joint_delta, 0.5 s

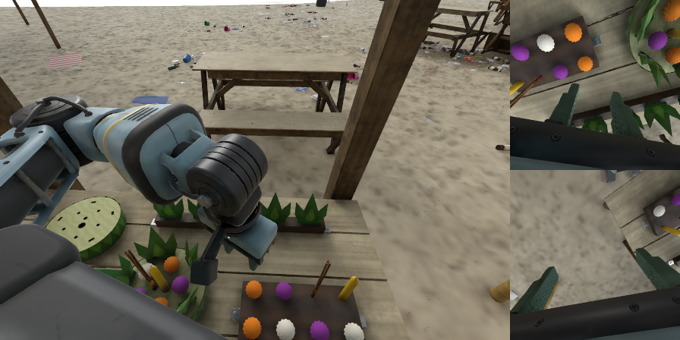R joints 9 118 31 128 -57 86 -132, 325 -327 336, 0 0 -100, 0 100 0, 110. L joints 106 39 -84 136 -92 95 -94, 324 129 190, 7 0 -100, 20 98 1, 44. Torso joints 465. Base. Head 23 42. Camera 153 32 569, 68 29 -67, 39 -92 0

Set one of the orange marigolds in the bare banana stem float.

L414466417492331452450500 B500500500
